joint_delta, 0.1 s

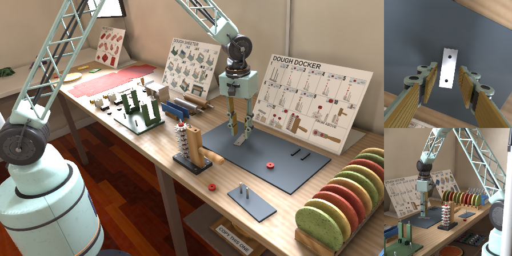R joints 25 37 105 0 39 -41, 712 -315 55, 0 0 -100, -28 96 0, 44. Torso joints 88. Camera -23 -1017 672, 50 71 -50, 76 -63 -13

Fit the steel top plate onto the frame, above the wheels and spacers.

R500509506500483500500
